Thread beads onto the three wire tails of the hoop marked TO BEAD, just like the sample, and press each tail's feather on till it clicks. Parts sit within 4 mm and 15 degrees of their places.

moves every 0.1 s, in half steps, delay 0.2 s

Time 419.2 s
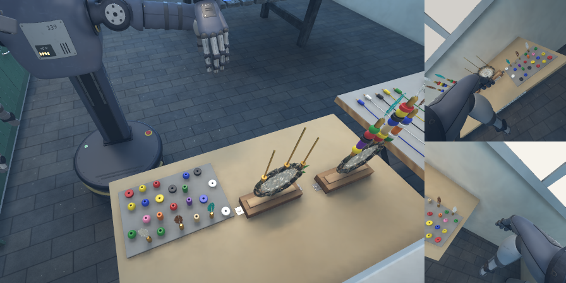C551 R404583315500600500529500404096t515488623i521606624m504606625r487607622l472604602e320561346 L497584394500600500471500596096t515512623i521394624m504394625r487393622l472396602e498589476

hold
Lm500502500
Li498500500m500519499r500511501l500502501
Li496500500m500544485r500542494l502524507
Li495500500m501554462r502563467l506554496
Lm502539457r503549448l507560468
Li498500500m502516470r502521458l505536455
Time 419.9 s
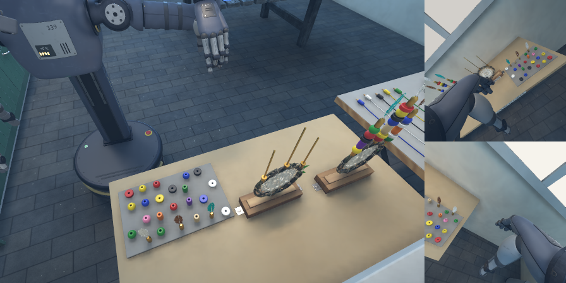C551 R404583315500600500529500404096t515488623i521606624m504606625r487607622l472604602e320561346 L497584394500600500471500596085t515512623i518395624m504430616r487425619l473413608e498589476

Lm501504488l501510466
Lm500501494
Lt500499500i500501500m500500496r500499495l500499494
R484500501 L498514498496498504500t500491501i500509501
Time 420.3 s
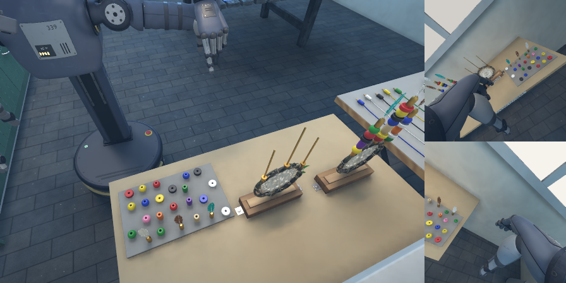C551 R404583315500600500529500404096t515488623i521606624m504606625r487607622l472604602e320561346 L497584394500600500471500596072t515512623i515395624m506456578r490461570l478462564e498589476

R460500499 L498538496491494507500t500486501i500512501
R430500496 L497566492485490515500t500485501i500515501
R406500496 L493588489478486518500t500487500i500514500
R392500497 L491602489474484522500t500487500i500513500
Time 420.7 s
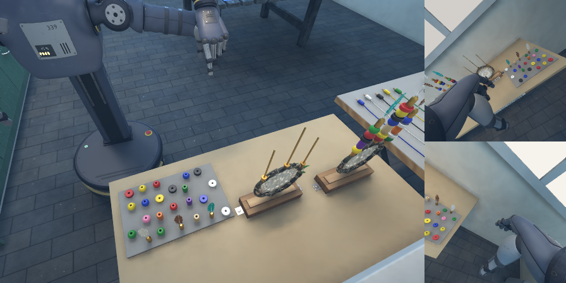C551 R398583315500600500529500404096t515488623i521606624m504606625r487607622l472604602e316561345 L497590393496600495468503595055t515501624i515406625m506456575r490460566l478461560e497596474

R388498499 L491604489474484522500t500487500i500512500
R388500499 L493590491478486518500t500488500i500512500
R388500497 L495568494483490513500t500490500i500505500
R388500497 L496542496489494507500t500498500i500505500
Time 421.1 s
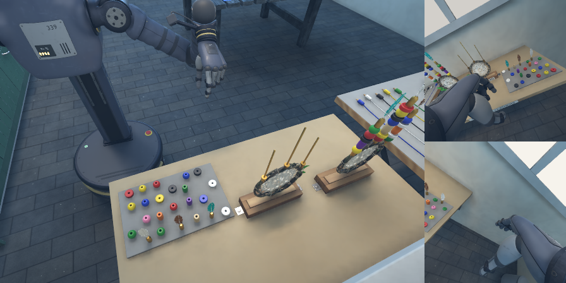C551 R376583314500600500529500404096t515488623i521606624m504606625r487607622l472604602e296564346 L495611390482595476456514589030t515485624i515423625m506456575r490460566l478461560e484627472

R390498497 Lt500498500
R410498499 Lt500497499i500505499
R438500499 L500498500500500500500t501482496i502517496m500500497r500500498l501500498
R468500497 Lt500495499i500505499m500500499r500500499l501500500
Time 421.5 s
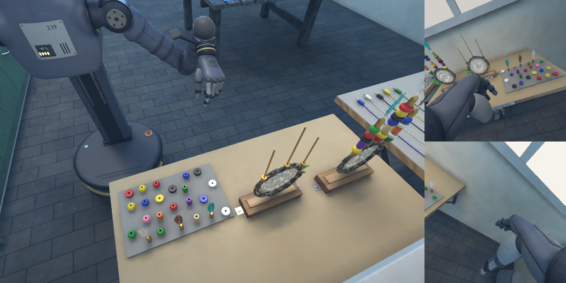C551 R352583314500600500529500404096t515488623i521606624m504606625r487607622l472604602e275568352 L494618389478593469452518586021t515479624i516429625m506456575r490460566l478461560e474638474

Lt501487497i501511497m500500498r500500498l500500498
R500500500 Lt499509502i498490502m500500502r500500501l500500501
L500500500
L500500500
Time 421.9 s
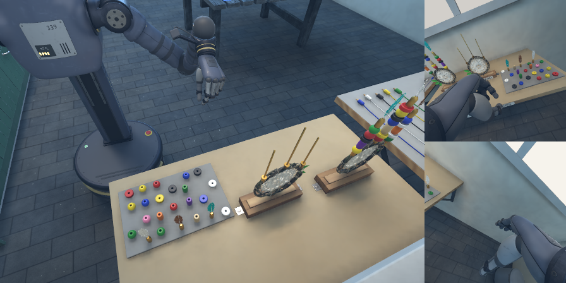C551 R346583314500600500529500404096t515488623i521606624m504606625r487607622l472604602e268569356 L494618389478592469452518586002t516466622i517441623m506456572r490460564l479461558e474638474

B505500504
B518500514
B534501527
L504506494 B545501535
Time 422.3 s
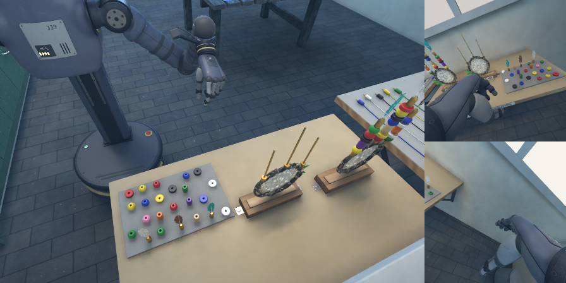C551 R346583314500600500530500404096t515488623i521606624m504606625r487607622l472604602e268569355 L494618389478592469452518586018t515477624i515430625m506456575r490460566l479461559e474638474

R507506491 B545501535
B536501528
B520501517
R493494509 L496494506
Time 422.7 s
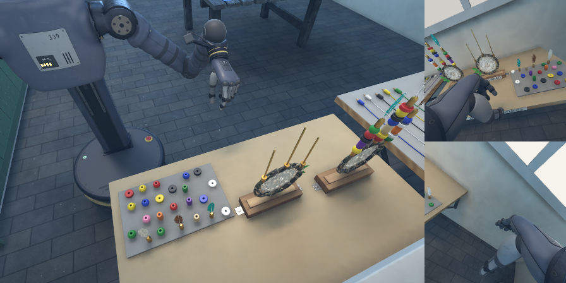C551 R368584294500600501539501408096t515488623i521606624m504606625r487607622l472604602e283569331 L507619384481593467443517581019t515477624i515430625m506456575r490460566l479461560e478638468

hold
hold
hold
hold
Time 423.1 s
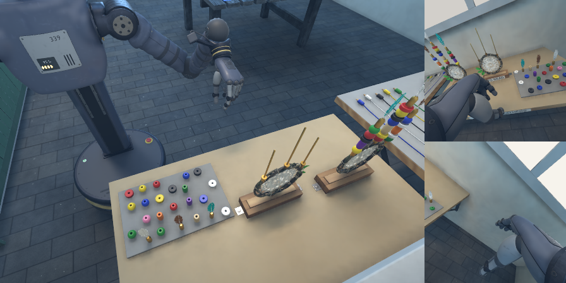C551 R371583293500600500541500409096t515488623i521606624m504606625r487607622l472604602e289569324 L509618385482592466442518579019t515477624i515430625m506456575r490460566l479461560e479638467

hold
R498498502
hold
hold
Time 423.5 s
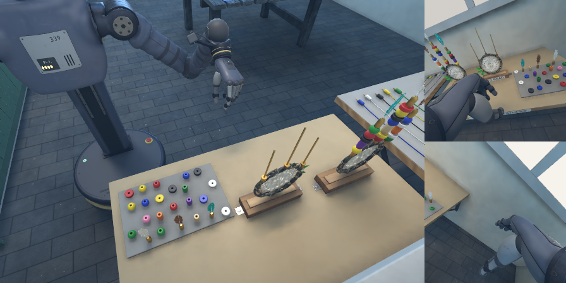C551 R371583292500600500541500409096t515488623i521606624m504606625r487607622l472604602e288569325 L509618385482593467442518579019t515477624i515430625m506456575r490460566l479461560e479638467

L498502498
L481506486500496502500
L460514471502492502500
L440522453504488502500
